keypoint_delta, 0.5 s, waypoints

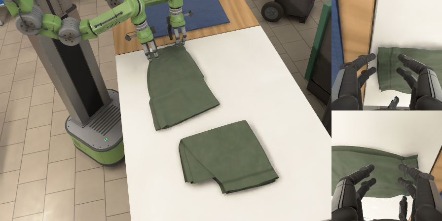R -190 994 1229, 18 98 -9, -14 11 98, 54, tips 18 -35 147, 18 35 147, -18 35 147, -18 -35 147. L -72 1013 1345, -6 99 -10, 38 -7 -92, 50, tips 18 33 146, 18 -33 147, -18 -34 147, -18 33 147. Base. Camera 1064, -10 75 65, 99 13 0

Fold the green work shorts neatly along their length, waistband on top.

R508518559500506524470498507t500502500i500499500m500499500r500501500 L500500500502500496498500504i500499500m500500500r500499500 B500500500
